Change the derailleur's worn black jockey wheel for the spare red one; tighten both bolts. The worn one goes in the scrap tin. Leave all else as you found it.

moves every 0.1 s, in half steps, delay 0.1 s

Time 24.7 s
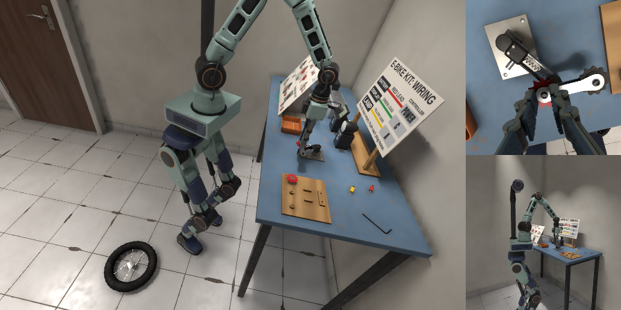C541 R589638442500600500484500401020e532506467

R499504498501500502490
R499504498501500502490
R499504498500500500490
R499502498500492500489
R499502498500452500500
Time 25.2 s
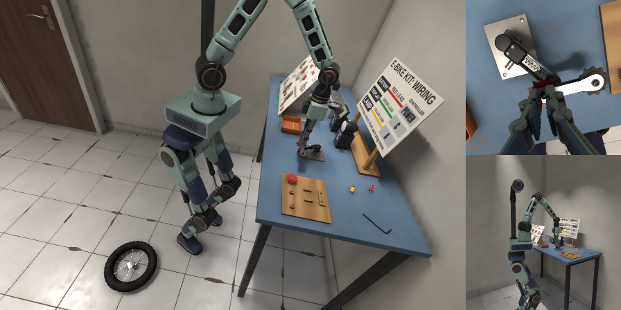C541 R589638442499600500484500401008e532506466

R499502498501408502500
R499502498501386502500
R499502498501382502500
R499502498500380500500
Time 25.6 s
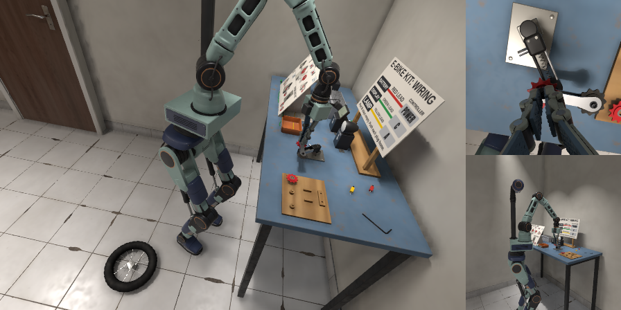C541 R589638442499600500540500408006e531506462

R499502498500382500500
R499502498501382502500
R501502497501382502500
R501502497501380502500
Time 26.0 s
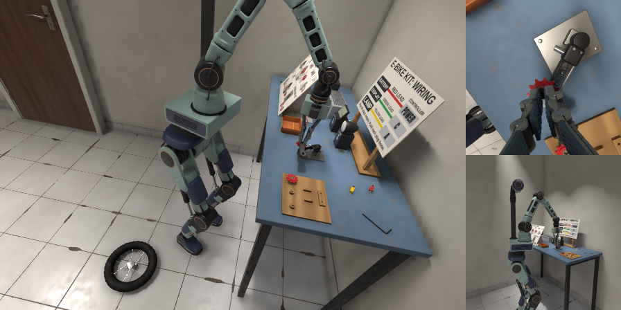C541 R588638443500600500596500472006e530505457

R501502497500382500500
R503502496500382500500
R503502496500382500500
R503502496500382500500
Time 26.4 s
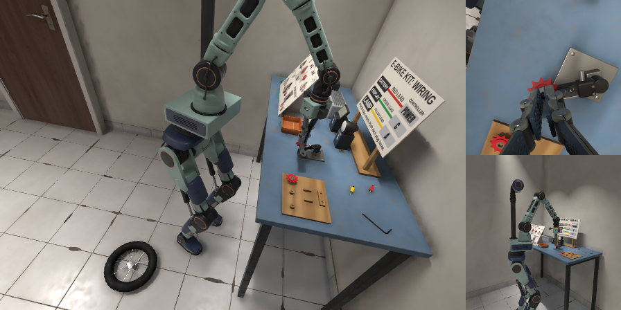C541 R588638442500600500582500557006e529505451

R504502498500382500500
R504502498500382500500
R504502498500384500500
R504502498500382500500
